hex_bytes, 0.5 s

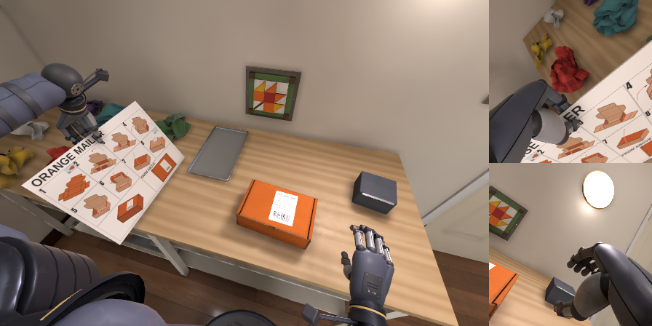R 264 496 190, 24 60 76, 26 -80 55, 60, tips 15 9 125, 21 84 125, 4 84 125, -12 84 122, -27 86 109. L -471 413 487, 16 98 -7, 91 -18 -38, 0, tips 16 -40 123, 20 -52 125, 7 -52 125, -13 -52 121, -27 -56 109. Base. Camera 659, 0 73 68, 100 0 0

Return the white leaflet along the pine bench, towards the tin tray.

8008008008008008006068008008008008008008008008008008008008008008007FD8D7789800800800FEA8008008008008008008068107F48008008007FE8107F5800800800
